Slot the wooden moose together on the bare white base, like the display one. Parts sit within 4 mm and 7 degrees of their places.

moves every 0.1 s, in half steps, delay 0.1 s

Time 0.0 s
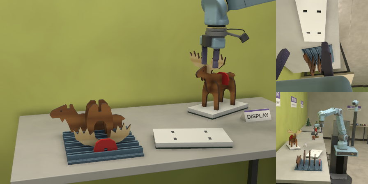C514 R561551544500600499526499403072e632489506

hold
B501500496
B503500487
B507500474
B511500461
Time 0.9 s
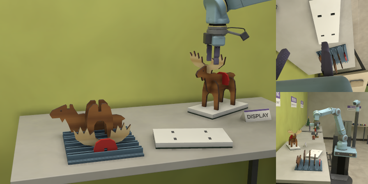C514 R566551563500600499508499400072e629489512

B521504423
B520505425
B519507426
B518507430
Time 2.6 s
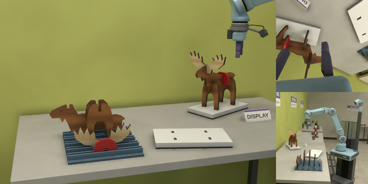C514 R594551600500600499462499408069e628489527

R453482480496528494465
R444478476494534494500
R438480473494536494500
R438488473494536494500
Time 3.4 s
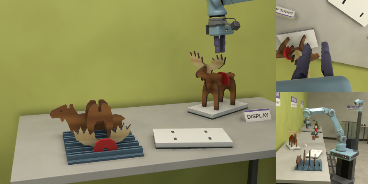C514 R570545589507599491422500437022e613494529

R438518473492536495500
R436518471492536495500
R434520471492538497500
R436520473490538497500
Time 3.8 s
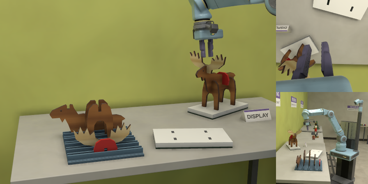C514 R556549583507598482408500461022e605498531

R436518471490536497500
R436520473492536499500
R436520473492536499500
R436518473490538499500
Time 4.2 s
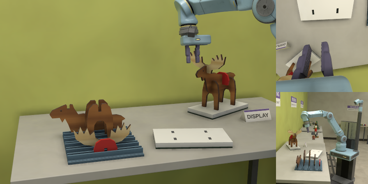C514 R542553577503597475401500488022e596504532

R434518471490538501500
R434518471492536503500
R436520473492536503500
R434520473490538503500
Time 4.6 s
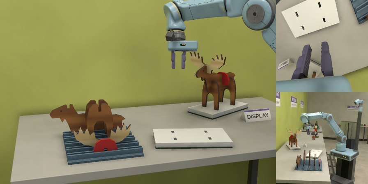C514 R528557571494595468401500516022e589508531

R434518475490538503500
R436518475492536503500
R436518473492536503500
R434518473494536506500
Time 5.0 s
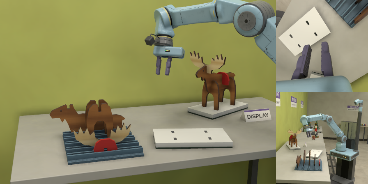C514 R514562565483592465410500543022e583512530

R434518475494536506500
R432518475492538505500
R434518477493538508500
R434518475493538508500
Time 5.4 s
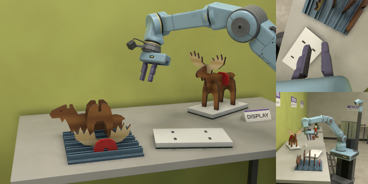C514 R501565561472590466423500564022e579515527

R436518475493536508500
R436520477495536508500
R438522477495536508500
R442522477497532508500
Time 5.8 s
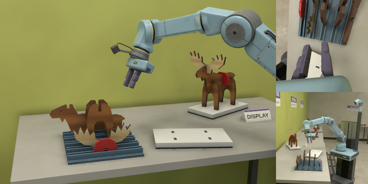C514 R485570554457586472446500584022e572519521

R443522480497532508500
R443524480497532508500
R455522486499526508500
R465516489500518506500
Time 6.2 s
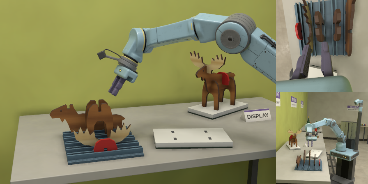C514 R473575550447583482468501595022e567522515

R482508495500510504500
R494504498
hold
hold
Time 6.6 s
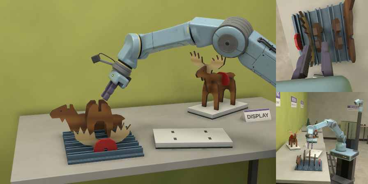C514 R469576549444582485474500597022e566523514

R498518494
R495534488498500500500
R487548487
R481552488
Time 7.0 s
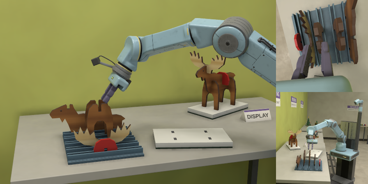C514 R469581547444582485474501597022e564525513

R479550490
R481542492
R486530495
R490522493
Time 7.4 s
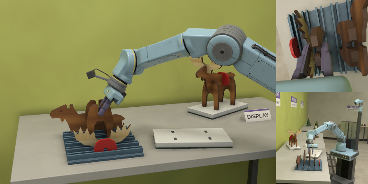C514 R465590546444582485474501597022e561530513

R496512496
hold
hold
hold
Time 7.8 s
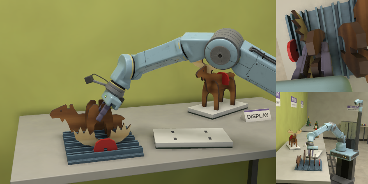C514 R463593545444582485474501597022e560531513

R500500500500500500478
hold
hold
hold
hold
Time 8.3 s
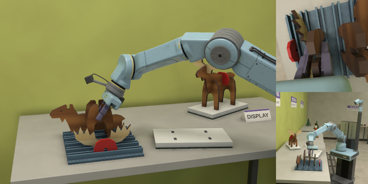C514 R464593545444582485474501597014e560531513

hold
hold
hold
R500496500
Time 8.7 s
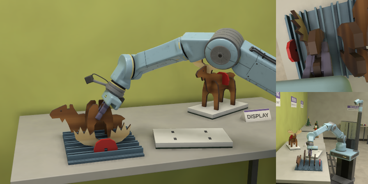C514 R464593545444582485474500597008e560531513

R500478500
R502456500
R508432501500494500500
R518418501498488498500
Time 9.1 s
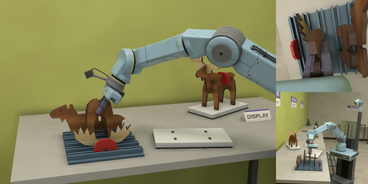C514 R464587545445582484474501596008e561530513

R530406504498482498500
R538404505498476498500
R550418506496470500500
R558444507496464498500
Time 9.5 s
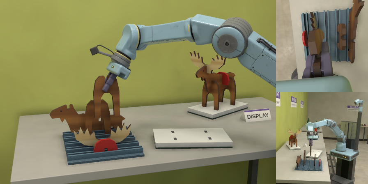C514 R471567546449582475459502591008e566524516

R560476507496462498500
R560500507496460498500
R562516507496462496500
R562520507496462496500
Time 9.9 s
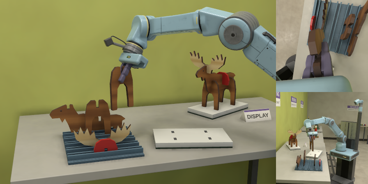C514 R485563547460582458433505574008e573519523

R562520507496462496500
R563520509496460496500
R562520507496460496500
R562522507498462496500
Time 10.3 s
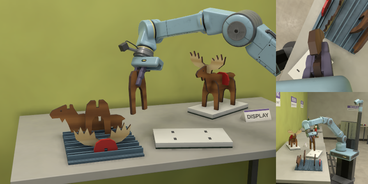C514 R497566549474581448417508555008e576518527

R561522509498462494500
R563522509498460494500
R563526509498460494500
R563532509498462496500
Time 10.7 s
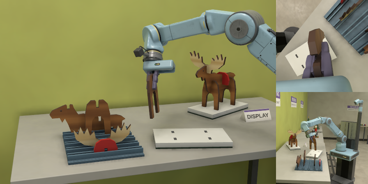C514 R510571550492581442405512529008e579518532

R560546509498464496500
R555558510498466494500
R544558507500472496500
R530548504500480498500
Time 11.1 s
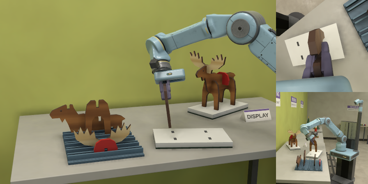C514 R524582552511581442401515502008e581518536

R516528501500490498500
hold
hold
hold
R502512500
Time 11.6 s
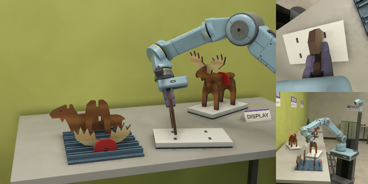C514 R526586553514581443401516497008e581519536

R502522500
R502520500
R500514498
R498508500
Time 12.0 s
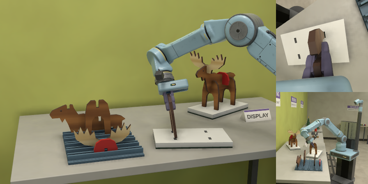C514 R526589553514581443401516498008e580520537

R494504500
R496502500500500504500
R500502500499500508500
R506502500499500514500
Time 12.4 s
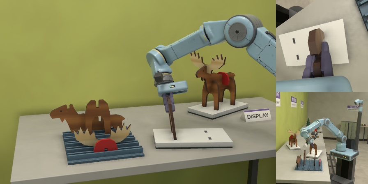C514 R525590552514581443401515498008e580520537

R512504501501500518500
R514506501501502518500
R514510501501502514500
R510512501499500508500
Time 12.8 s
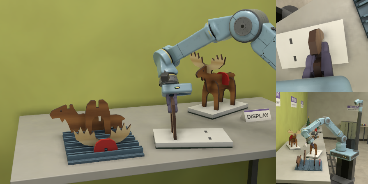C514 R528592553503582442400503498008e585515537

R506512500
R502508500500500500500
hold
R500500500
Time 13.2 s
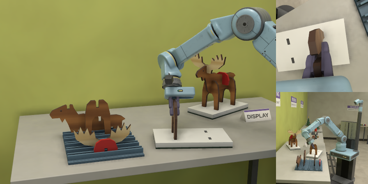C514 R529594553501582442400500498008e586515537

hold
R500500500500500500514
hold
hold
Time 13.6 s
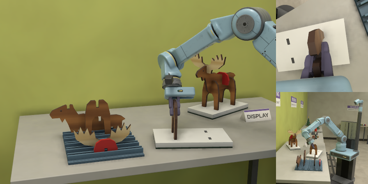C514 R529593553501582442400500498015e585515537

hold
hold
hold
R497484508
R495464518
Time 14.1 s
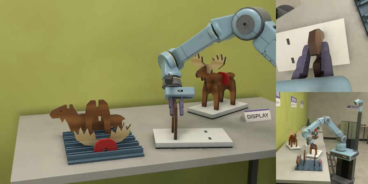C514 R529593553501582442400500498022e586515537

R494444526
R494432530500502500500
R484430527498508500500
R473440518498516500500
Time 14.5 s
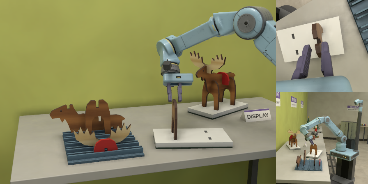C514 R528580558500582442400500499022e587515538

R457452507496526500500
R450462498496532502500
R444476498496536502500
R444488498496536502500
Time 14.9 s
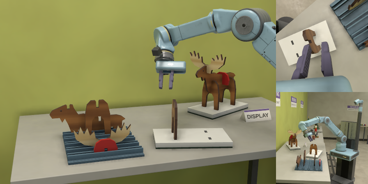C514 R517570560487580442403500522022e585516538

R442496499494536502500
R444500500496536504500
R444502500496536504500
R444502500496536504500
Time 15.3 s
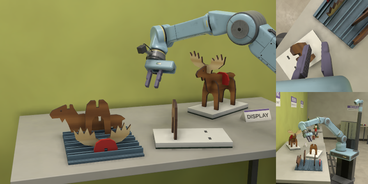C514 R504570560470578445412500548022e581519536

R444502502496536502500
R444502500496536502500
R444500500498536504500
R446502502498536504500
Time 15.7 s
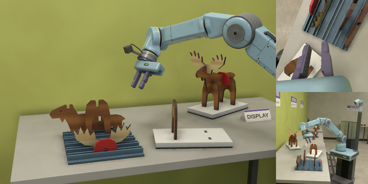C514 R494570560457576451426501567022e578520534

R446502502498536506500
R446502504498536506500
R446502502498536504500
R446506502500536504500
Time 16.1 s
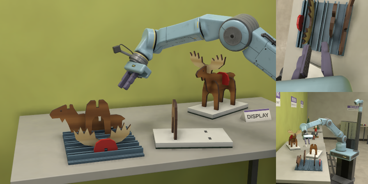C514 R480571560442573465449501586022e573522528

R450516502500534504500
R454524502500532504500
R462528503500526504500
R472524502500518504500
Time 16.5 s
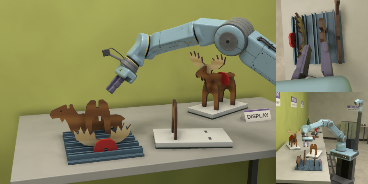C514 R471574561434572477469501595022e570524525

R488514501500510502500
R496506500
hold
hold
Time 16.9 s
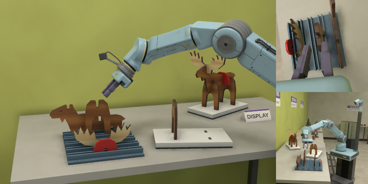C514 R468577561432571482475501597022e568525523

R490516495
R481532490500498500500
R473548488
R473548490
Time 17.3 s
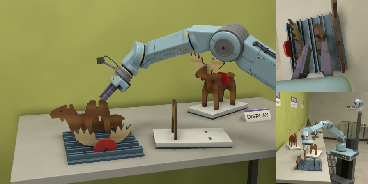C514 R466581560432571481474501597022e566528523

R475544490
R479538492
R485530493
R488522495
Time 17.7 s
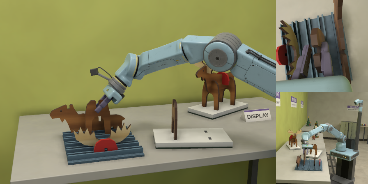C514 R460591558432571481474501597022e562535523

R494512496
hold
R500498500
hold
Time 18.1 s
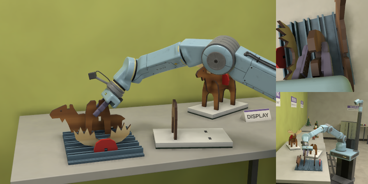C514 R459593557432571481474501597022e560537523

R500500500500500500478
R500500500
hold
hold
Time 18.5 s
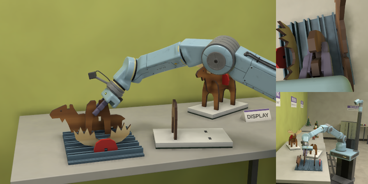C514 R459593557432571481474501597009e560537523

hold
hold
R500498500
R500480500
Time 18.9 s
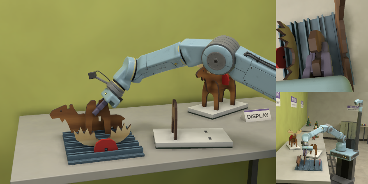C514 R459593557432571481474501597008e560537523

R502458500
R516440499500494500500
R532434499498486500500
R554426498498478500500
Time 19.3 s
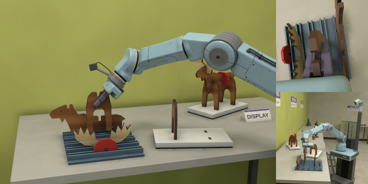C514 R463581557433571477469501595008e564532523

R571428496498472498500
R581434492496468498500
R589444495496464498500
R591456495496462496500
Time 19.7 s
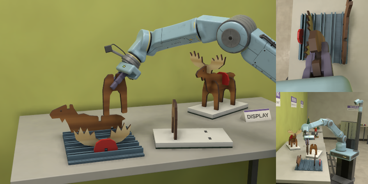C514 R477568556439571464452503588008e572522526

R595460493496462496500
R595464493494462496500
R595464495494462496500
R593464497496462496500
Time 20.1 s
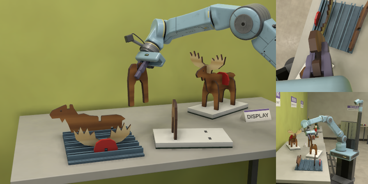C514 R497560554453570447430506571008e582513529

R595464495498462496500
R593464495498462496500
R595464495496462494500
R594464497496462494500
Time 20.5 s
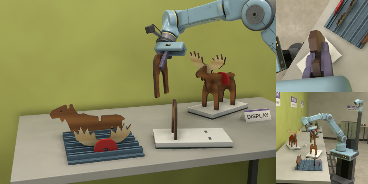C514 R517552553471571436413509549008e591507532

R594466497498462496500
R593478497498462496500
R593492497498464494500
R578524500498468494500
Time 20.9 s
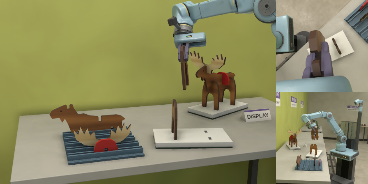C514 R539546553494570429403513521008e603502535

R568552499498472496500
R548574500498480498500
R532582499500486498500
R524588500500490498500
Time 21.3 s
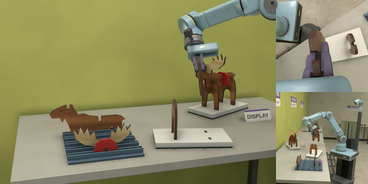C514 R551560552506570429401515506008e605501536

R520588502500492498500
R518586501500492498500
R518582499502492498500
R516568499502494500500
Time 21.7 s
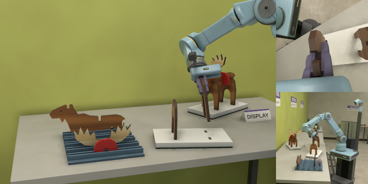C514 R555578552511570429401516500008e602505539

R512552501500496500500
R506528500
hold
R500498500
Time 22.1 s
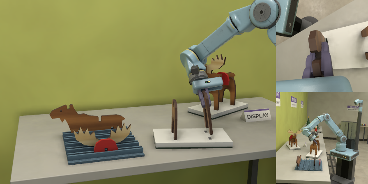C514 R556586552513569429401516498008e600507541

hold
R500502500
R498510500
R496520500
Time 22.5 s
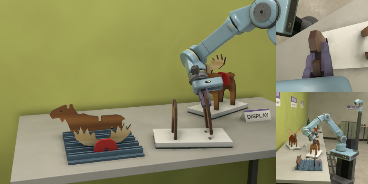C514 R556586552513570429401516498008e600508541

R496520500500498500500
R498514500
R498508500
R496504500
